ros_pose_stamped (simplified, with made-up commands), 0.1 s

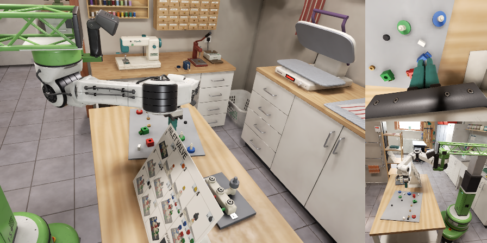R 739 52 125, 0 0 -100, 16 -99 0, 7. Base. Camera 466 -865 769, 28 80 -53, 95 -29 7
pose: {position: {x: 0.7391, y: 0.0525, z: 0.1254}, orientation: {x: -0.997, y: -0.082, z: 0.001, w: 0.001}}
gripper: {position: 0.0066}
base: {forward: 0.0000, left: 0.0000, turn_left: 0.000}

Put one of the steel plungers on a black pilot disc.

pose: {position: {x: 0.7561, y: 0.0008, z: 0.1290}, orientation: {x: -0.997, y: -0.081, z: 0.000, w: -0.001}}
gripper: {position: 0.0004}
base: {forward: 0.0000, left: -0.0001, turn_left: 0.000}
